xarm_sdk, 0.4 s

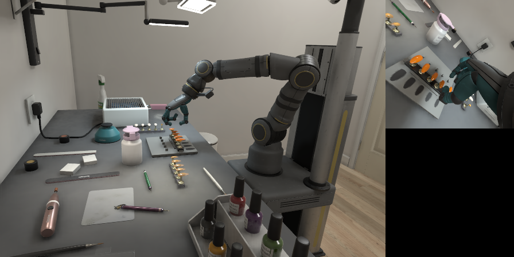R 416 -31 815, 0 -1 -100, 100 1 0, 15, tips 14 20 90, 15 59 91, 6 37 62. Base. Camera 611 813 1093, -28 -91 -31, -96 28 4
arm.set_servo_cartesian([416.2, -31.4, 814.9, -180.0, 0.3, 90.3])
arm.set_gripper_position(157)
arm.move_thumb(14.3, 20.2, 90.2)
arm.move_index(14.6, 58.7, 91.2)
arm.move_middle(5.6, 36.8, 62.3)
base.move(0.0, 0.0, 0.0)

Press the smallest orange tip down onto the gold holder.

arm.set_servo_cartesian([373.7, -70.1, 837.0, -177.7, 0.0, 90.1])
arm.set_gripper_position(154)
arm.move_thumb(14.3, 20.0, 90.2)
arm.move_index(14.6, 58.3, 91.2)
arm.move_middle(5.6, 36.8, 62.4)
base.move(0.1, -0.1, 0.0)
